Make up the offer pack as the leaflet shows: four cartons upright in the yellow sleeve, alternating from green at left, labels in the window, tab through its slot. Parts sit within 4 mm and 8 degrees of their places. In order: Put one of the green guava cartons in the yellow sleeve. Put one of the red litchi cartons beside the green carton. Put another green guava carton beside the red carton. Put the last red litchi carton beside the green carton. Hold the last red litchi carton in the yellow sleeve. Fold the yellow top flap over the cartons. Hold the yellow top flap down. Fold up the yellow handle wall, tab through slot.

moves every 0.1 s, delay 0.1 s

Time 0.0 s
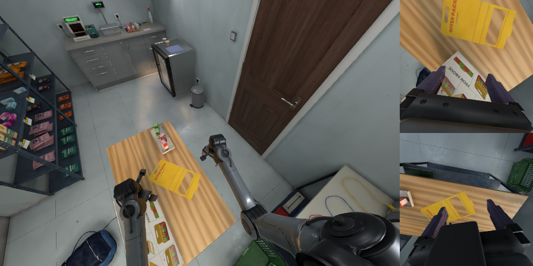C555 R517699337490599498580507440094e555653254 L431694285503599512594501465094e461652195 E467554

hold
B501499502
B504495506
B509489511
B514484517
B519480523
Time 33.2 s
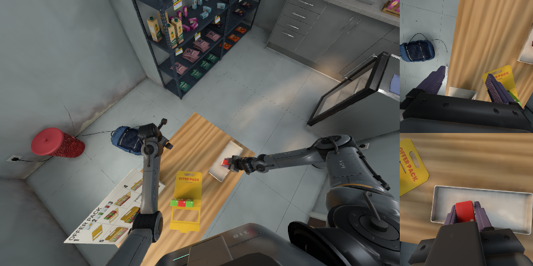C569 R544735283456588518538500592039e619612274 L449689306506599510581501441094e453648211 E483569

R500482498500500499490
R495469493500499500500e512482502
R489463485500498500500e512481502
R481470474500496500500
R474482465500494501500
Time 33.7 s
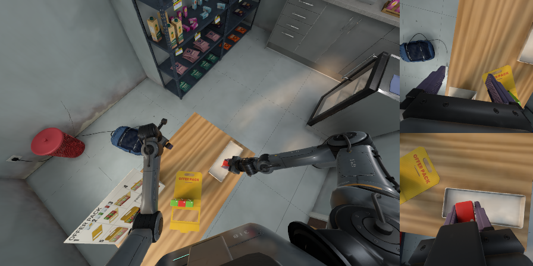C569 R541722278457588517536499593039e624605275 L449689306506599510581501441094e453648211 E483569

R470492460500493501500
R470498459500493500500
R470501459500493500500e479521503
R471501459500493500500
R471500460500493500500
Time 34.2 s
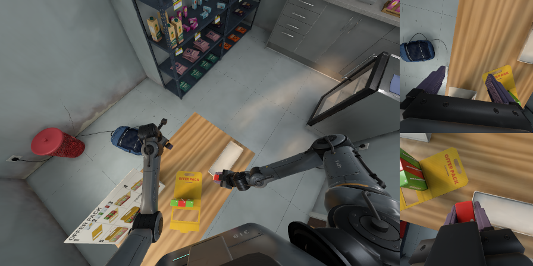C569 R525719256454588512524500597039e618613275 L449689306506599510581501441094e453648211 E483569

R471501458499493500500
R470501459500493500500e472524496
R470501460500493500500e470523496
R470504460500494500500e469524492
R471508462500494500500e468525488
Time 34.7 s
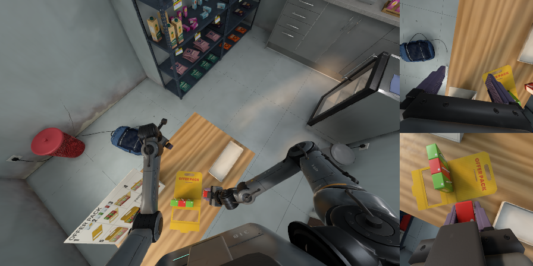C569 R508720233453588505510500599039e603626273 L449689306506599510581501441094e453648211 E483569

R473514469e470522486
R477520478e473519485
R486518488
R493513495
R498507500500499500500
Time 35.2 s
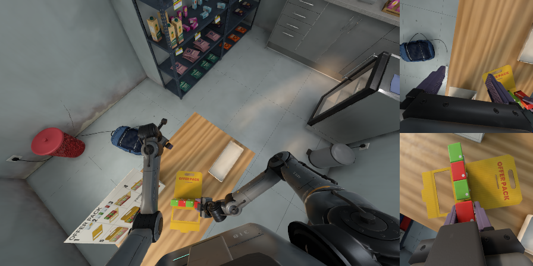C569 R497729220453588503507500600039e588638266 L449689306506599510581501441094e453648211 E483569

hold
hold
hold
hold
R499504500
R497509500
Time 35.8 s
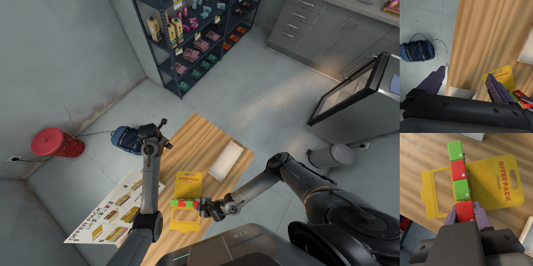C569 R496730220453588503506500600039e587638265 L449689306506599510581501441094e453648211 E483569

R496510499
R496510500
R497508500
R499506500500500500518
hold
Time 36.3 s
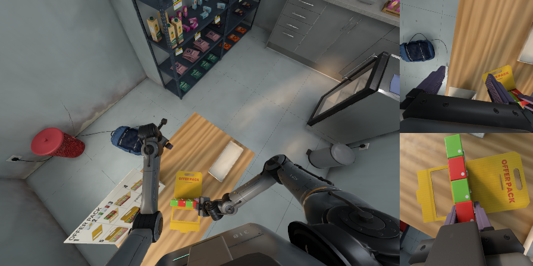C569 R494735220453588503506500600039e584640263 L449689306506599510581501441094e453648211 E483569

R499500500
hold
hold
hold
hold
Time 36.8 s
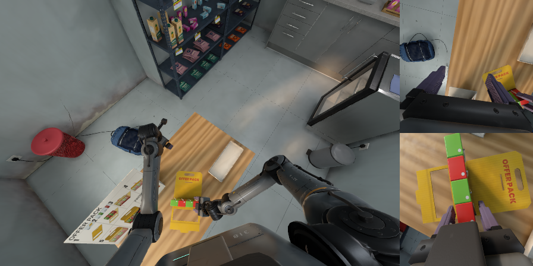C569 R494736220453588503506500600057e584640262 L449689306506599510581501441094e453648211 E483569

hold
R501498500 L502502490500501500467
R501497500 L505504479500502500500
R502496499 L508508465502507501500
R502496500 L510510456503514502500
R502495499 L511511451504521503500
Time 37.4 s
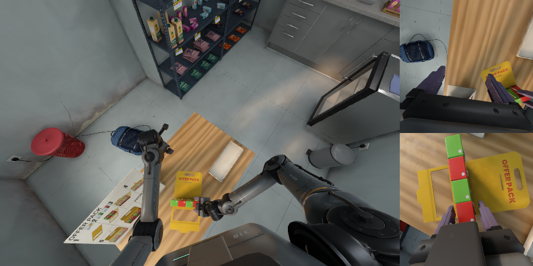C569 R495735220453588503506500600057e584640263 L451691297506599511577503437093e454650202 E483569

R501493500 L510511451505526504500
R502491500e502496506 L511511451506528505500
R503489500 L511511452506529505500
R503488500 L511511452505529506500
R504487500500500500460 L511511452505529506500
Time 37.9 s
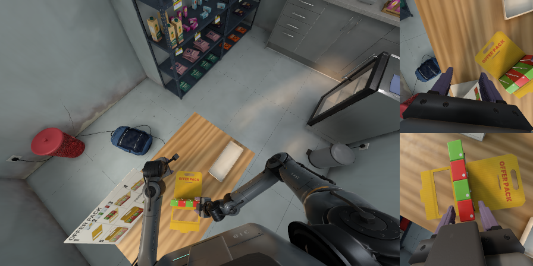C569 R496730220453588503506500600057e586638265 L457697270505598519537516409061e455649169 E483569

R503486499500500500460 L510510452506529507500
R504486499500500500460 L511510453506529507500
R503487500 L511510453506529508500
R503487500500500501500 L512511453506529508500e426469481
R502486500500500503460 L510511452505528508500e439471493
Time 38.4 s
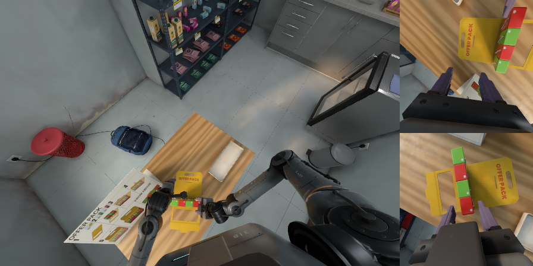C569 R498722220453588503506500600048e590636267 L464702243504596528479528406061e432637143 E483569

R505486500500500505473 L514511451505528509500e453476500
R503486500500500506500 L510511451506528511500
R503486499500500506500 L509511451506528511500
R504490498501500505500e513499494 L510511451505528511500
R503495498501500505500e513502490 L511510452505528512500
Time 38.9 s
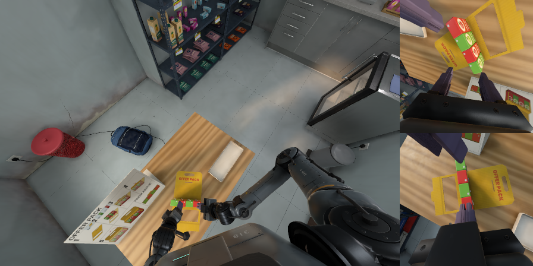C569 R500714220445584503506501600004e595633269 L470708215504593536429528435061e410624140 E483569

R501502498500501505500 L510511452506527513500
R497507500500501505500 L510514453506527513500
R496509500501500504500 L510522458505526513500
R496507500501500503500 L509532464504524512500
R497506500500500502500 L506541477504519509500
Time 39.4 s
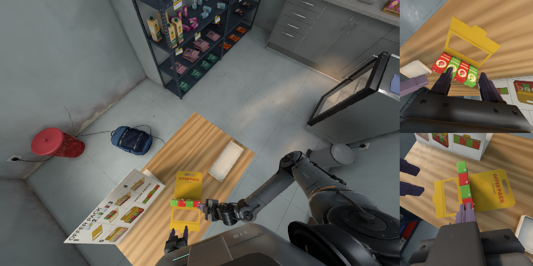C569 R500716219438579504506500600004e598635265 L475716189503590544402511484061e412620133 E483569

R497505501500500502500 L503547489503513507500
R498504501 L501548496501507504500
R500503500 L501543499e516519513
R499502500 L499531500
R499502500 L500519500
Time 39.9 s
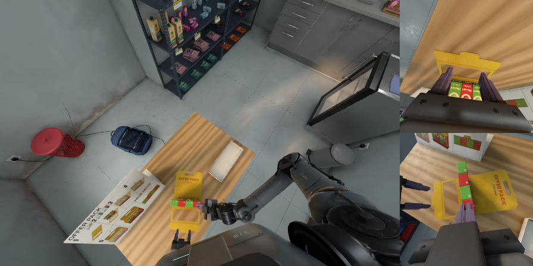C569 R498718219436577504506500600004e597636264 L477741182503588548400500506061e422629137 E483569

L500509499
hold
hold
hold
L500500500
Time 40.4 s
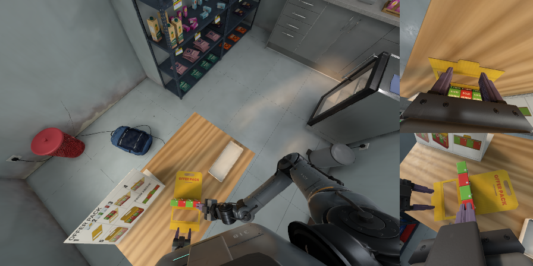C569 R498719219436577504506500600004e596636264 L477746182503588547400500506061e424631139 E483569

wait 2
R497506499 L499506499
R494512498 L499512498
R495512498 L499510498
R499510500 L500506499
R501507500 L500504500
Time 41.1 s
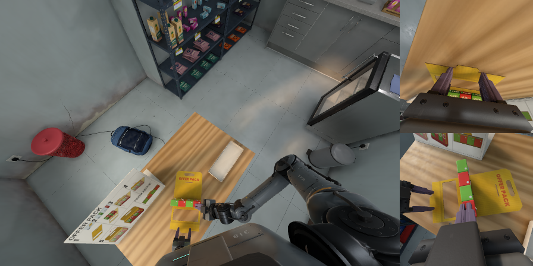C569 R496723218436577504506500600004e594638262 L477750182503588547400500506061e426632139 E483569

R500504500 L500502501
L500501500
R500502500 L500502500500500500487
hold
R500503500
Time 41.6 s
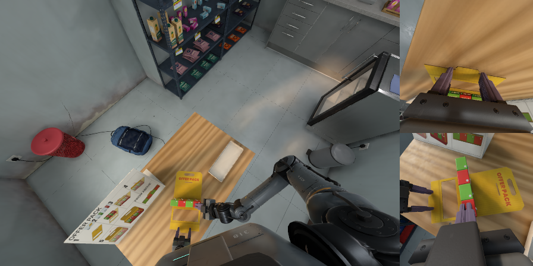C569 R496725219436577504506500600004e594638261 L477751182503588547400500506061e427633140 E483569

hold
R500503500500500500500
hold
L500502500500500500495
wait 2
L500493501
L500483502
L501474505
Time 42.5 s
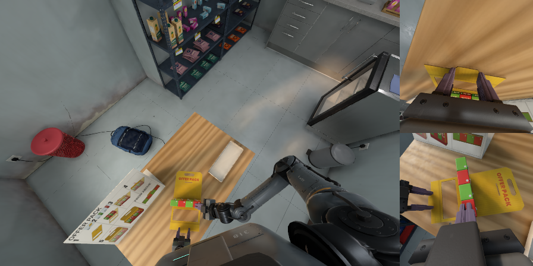C569 R496725219436576504506500600004e594638261 L477750182503588547400500506051e426632139 E483569

L501469508
L501468512
L501469514
L501471518e487494502
L501474520
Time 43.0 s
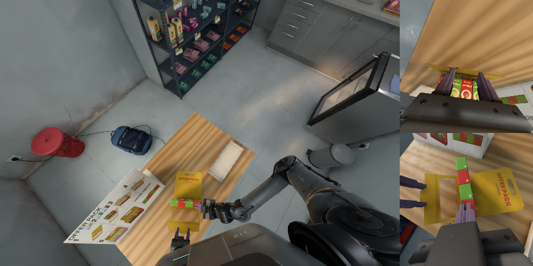C569 R496725219436576504506500600004e594638261 L477733186502589546400500506051e419627136 E483569

L502476524
R500502500 L502478526
R501498500 L502481529
R503493500 L502484531
R512486500e517494499 L502488533
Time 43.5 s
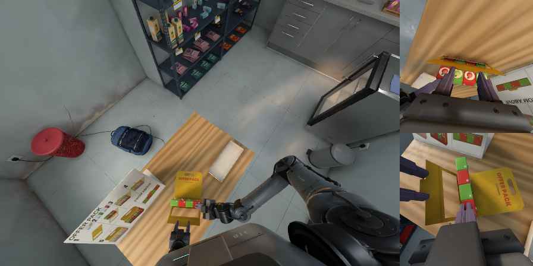C569 R497725218436577504506500600004e594638261 L478720198502589546400500506051e415626138 E483569

R521483500e527490497 L502491534
R525485499 L502495533
R521488500 L502500531
R513494499 L502504527
L501508523
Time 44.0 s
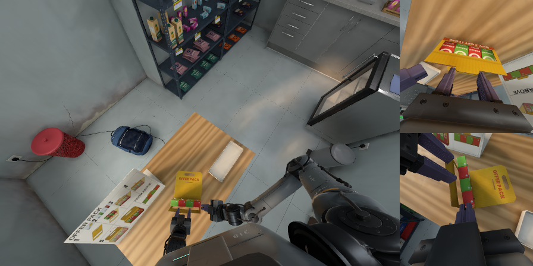C569 R506717218436577504506500600004e605633261 L479715215503588547400500506052e417630143 E483569

L501513520
L501516517
L501518515
L500519513
L500520511e502508513
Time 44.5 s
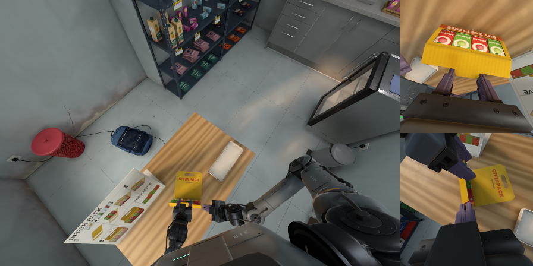C569 R507717218436577504506500600004e606633261 L480721227502588547400500505052e420636149 E483569

R499500500 L500520509e502507512
R491504501 L500517506e504505507
R483508501 L500513503
R478512501 L500509502
R479514501
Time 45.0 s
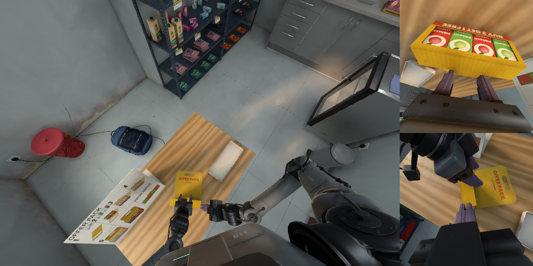C569 R503718218436576504506500600004e603635260 L480728231503588547400500506052e422639153 E483569

R485512501
R493509501
R498506501
R499504500
R500503500
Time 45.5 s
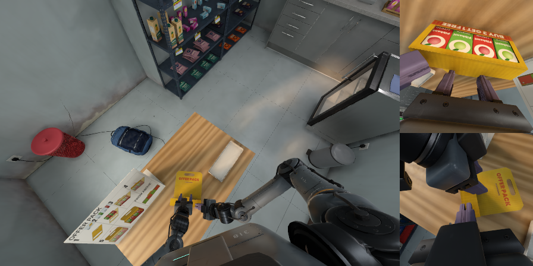C569 R497724218436577504506500600004e596638259 L480728231503588547400500506051e422639153 E483569

R500504500
hold
hold
L500500500
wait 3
L500500500500500500510
L500500500500500500506
hold
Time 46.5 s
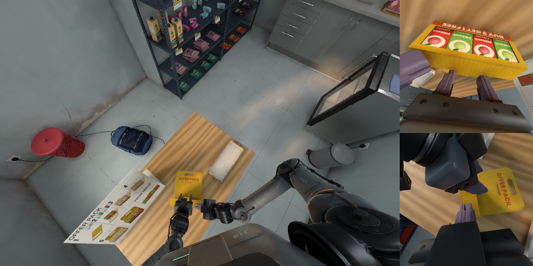C569 R496724218436576504506500600003e596639259 L480728231503588547400500506051e422639153 E483569

hold
R500504501
hold
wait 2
L500497509
L500494520499502501464
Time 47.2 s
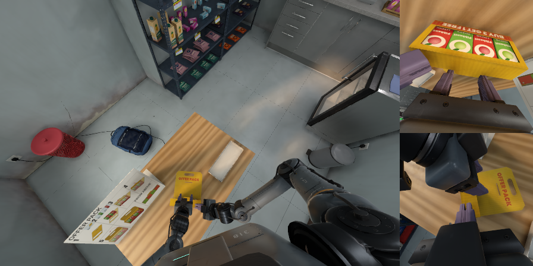C569 R496724218435576504506500600003e596639259 L480728231503588547400500506057e422639154 E483569

L501494530497509504500
L502496534495516507500
L502500531493522510500
L501505524492527511500
L501508521492529510500
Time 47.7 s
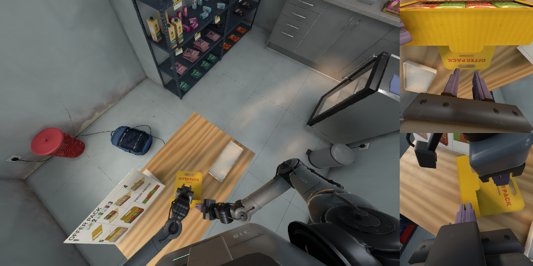C569 R496724218435576504506500600003e596639259 L481727247503592538407489534021e421644168 E483569

L501509520492529510500
L500509519491529509500
L500510519491529507500
L501512518491529506500
L502514517492530505500
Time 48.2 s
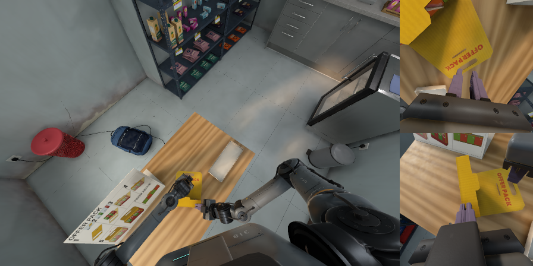C569 R496724218435576504506500600003e596639259 L481732257504597523438484577021e425647180 E483569

L501516515492530504500
L500518512491530503500
L501520510492528502500
L501521509493525501500
L500519507495516500500
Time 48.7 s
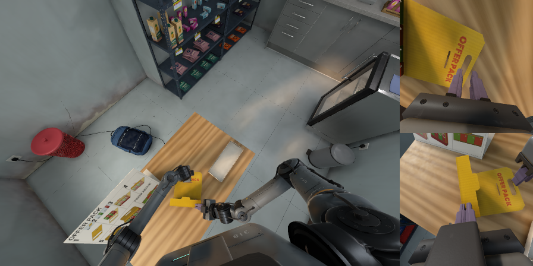C569 R496724218435576504506500600003e596639259 L482741265504600505491496599021e433649198 E483569

L500515506498506500500
L500509502500502500500
hold
hold
hold
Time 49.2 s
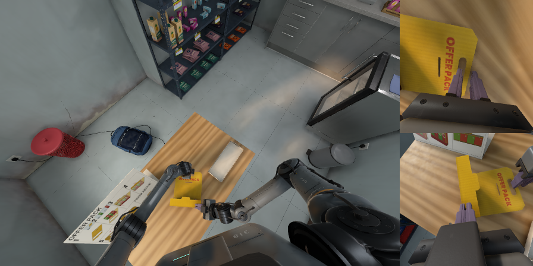C569 R496724218435576504506500600003e596639259 L482748268504600500507500600021e437647207 E483569

hold
L500505501
L501510502
L501509502
L500506501
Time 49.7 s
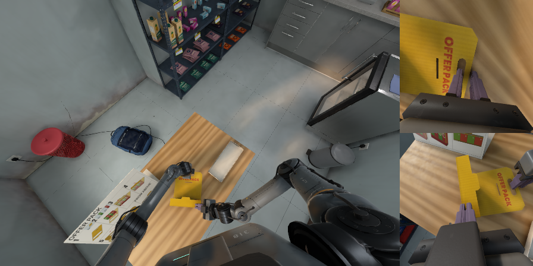C569 R496724218435576504506500600003e596639259 L482751268504600500506500600021e437647208 E483569

L499504500
hold
L500501500
L500502500500500500492
hold
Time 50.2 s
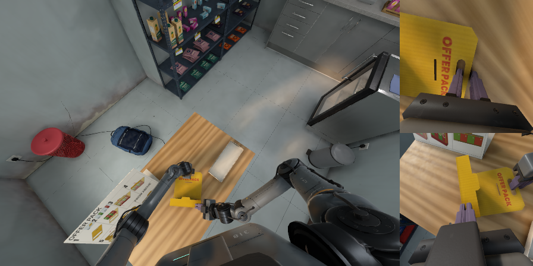C569 R496724218435576504506500600003e596639259 L482752268504600500506500600021e438647209 E483569

hold
hold
hold
L500501500500500500487
hold
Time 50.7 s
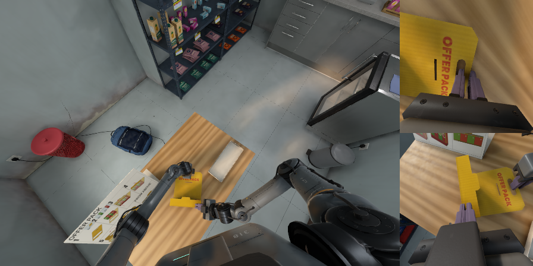C569 R496724218435576504506500600003e596639259 L482752268504600500506500600012e439647209 E483569

hold
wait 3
L500499500502500497500
L500496500503500495500
L500492500504501491500
L500490500505501488500
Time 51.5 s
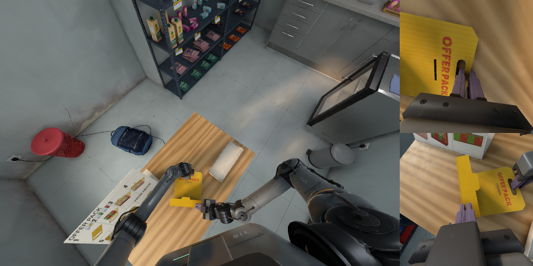C569 R496724218435576504506500600003e596639259 L482751268508600503506497600012e437647207 E483569

L500488499508501487500
L499484498510502488500
L499479496514502491500
L499475494517501495500
L499473492518501496500
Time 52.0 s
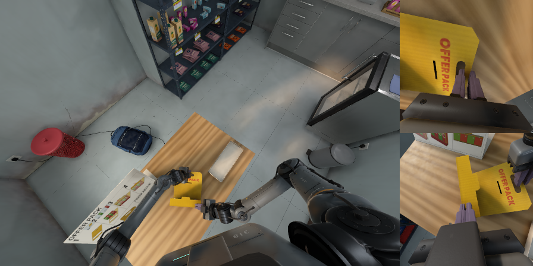C569 R496724218435576504506500600003e596639259 L482742267526594523506474596012e424646194 E483569

L499473489518501497500
L499475487518500498500
L499476485518500498500
L499477484518501498500
L499478482518501498500
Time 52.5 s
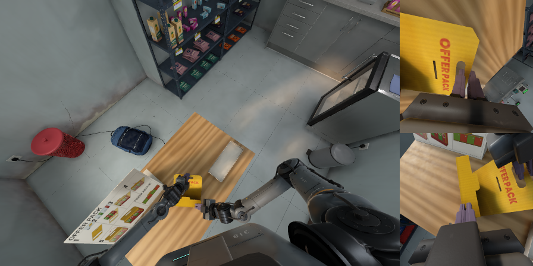C569 R496724218435576504506500600003e596639259 L482728261529578555505441581012e412641175 E483569

L499480480518500498500
L498481479518500498500
L498483477518500498500
L498484476518500499500
L498487475517500499500
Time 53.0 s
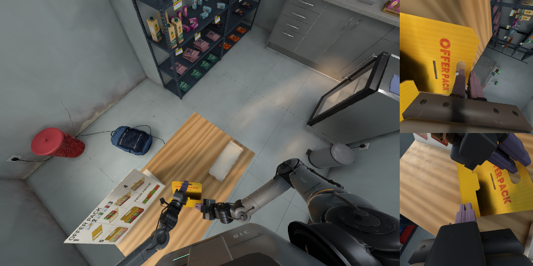C569 R496724218435576504506500600004e596639259 L481717250531552580503416553012e410636161 E483569

L498489475517500499500
L498490474518500499500
L497492474517500499500
L498495476515500499500
L498497479513500499500
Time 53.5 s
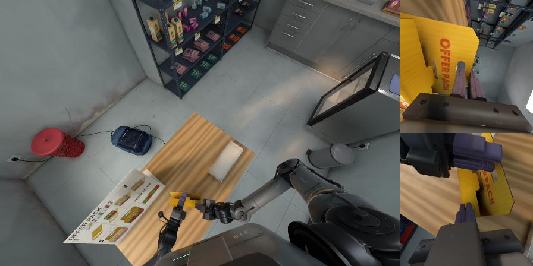C569 R496724218435576504506500600004e596639259 L480711236532520592501402521012e415635152 E483569

L498498483510499499500
L498499486508499500500
L498500489507500500500
R501504501 L499500490506500500500
R501504502 L499500492505500500500
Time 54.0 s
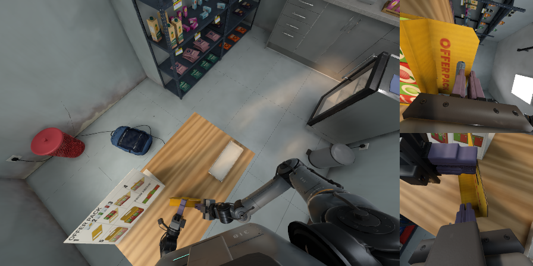C569 R496724218435576504506500600004e596639259 L480710227532502595500400502012e425638149 E483569

L499501493503500500500
L499501495502500500500
hold
hold
L500500500500500500500
hold
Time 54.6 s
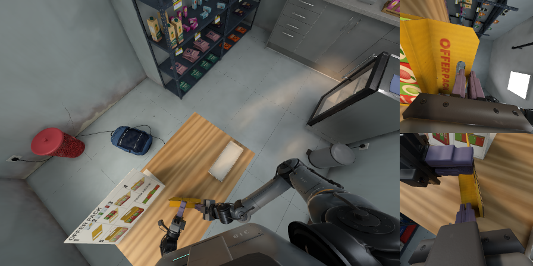C569 R496724218435576503506501600003e596639259 L480709226532497595500400497012e429639148 E483569

hold
hold
L500500500
hold
hold
hold
L500500500500500500510
L500500500500500500507
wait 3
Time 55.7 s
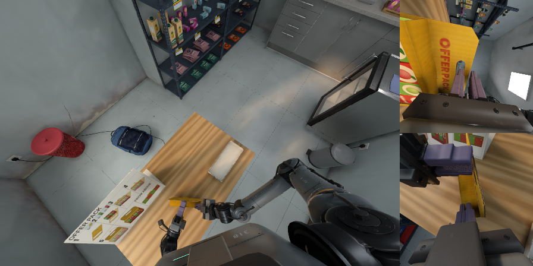C569 R496724219435576504506500600003e596639259 L479710226532497595500400497021e429639148 E483569

hold
R502503501 L500500498
R504497501 L500499491
R510490500500500499540 L499497481
R523483498500500500540 L498493469
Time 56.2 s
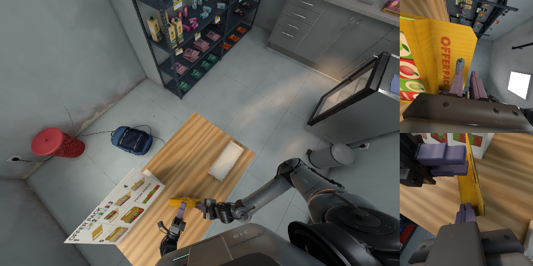C569 R497723219436577504506500600004e597638259 L479709223532497595500400497019e429638147 E483569

R535480498500500500540 L497491462500500500540
R539480497500500500540 L499490461500500500540
R534482498500500500540 L498491466500500500540
R524488498500500500540e524487494 L497494476500500500540
R514493499501500501540e517492492 L499496486501500500540
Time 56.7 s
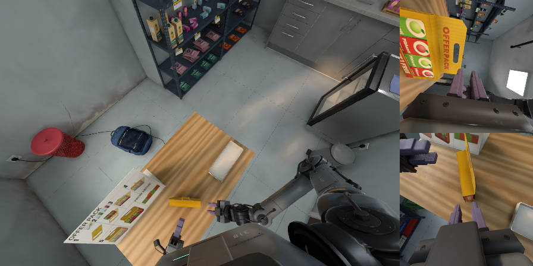C569 R515713218436577503506500600033e613629260 L478704204532498595500400498021e428632137 E483569

R506497500500500500540e508496495 L500498494501500500540
R501499501500500500540e502499499 L500500498500500500540
R500500500500500500540 L499500501500500500533
R500500499500500500531
R500500500
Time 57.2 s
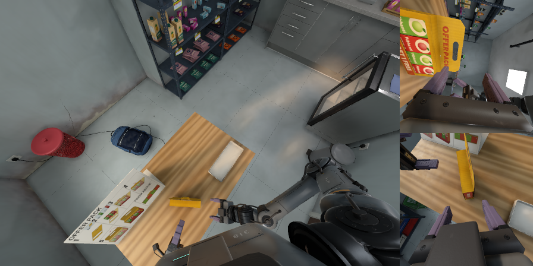C569 R518711217436577504506500600081e617627258 L478703201532497595500400497087e429630135 E483569

hold
hold
hold
hold
hold
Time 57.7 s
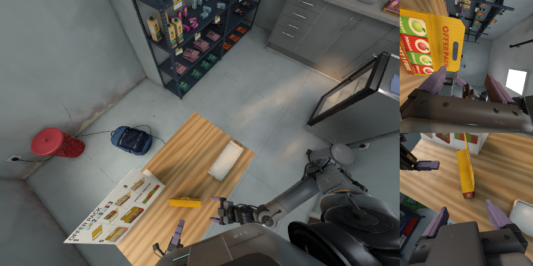C569 R518711217436577504506500600090e617627258 L478703201532497595500400497090e429630135 E483569

hold
hold
hold
hold
hold
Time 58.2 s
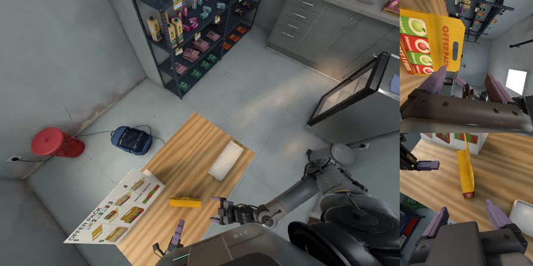C569 R518711217436577504506500600090e617627258 L478703201532497595500400497090e429630135 E483569

done
